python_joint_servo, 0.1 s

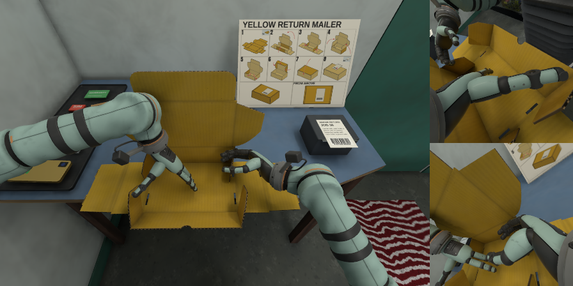R joints 24 21 -14 119 73 -62 94, 483 -26 895, -5 100 -8, 94 2 -35, 40, tips 13 12 104, 18 67 106, 5 63 105. L joints 76 53 -60 104 122 -101 7, 459 133 843, -11 40 -91, 4 92 40, 81, tips 92 13 55, 23 -120 82, 1 -118 97. Torso joints 172. Base. Head 0 35. Camera 191 0 1286, 67 0 -74, 0 -100 0
right.servo_j([0.415, 0.366, -0.238, 2.082, 1.277, -1.086, 1.649])
right.gripper.move(0.040)
right.move_thumb(0.013, 0.012, 0.104)
right.move_index(0.018, 0.067, 0.106)
right.move_middle(0.005, 0.063, 0.105)
left.servo_j([1.327, 0.917, -1.043, 1.807, 2.132, -1.756, 0.115])
left.gripper.move(0.081)
left.move_thumb(0.092, 0.013, 0.055)
left.move_index(0.023, -0.120, 0.082)
left.move_middle(0.001, -0.118, 0.097)
torso.move(0.172)
base.move(0.000, 0.000, 0.000)
head.move(0.002, 0.612)

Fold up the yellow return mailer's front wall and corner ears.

right.servo_j([0.417, 0.367, -0.238, 2.063, 1.295, -1.086, 1.648])
right.gripper.move(0.044)
right.move_index(0.018, 0.067, 0.105)
right.move_middle(0.000, 0.072, 0.105)
left.servo_j([1.352, 0.958, -1.022, 1.857, 2.174, -1.750, 0.143])
left.move_thumb(0.091, 0.013, 0.055)
left.move_middle(0.003, -0.125, 0.090)
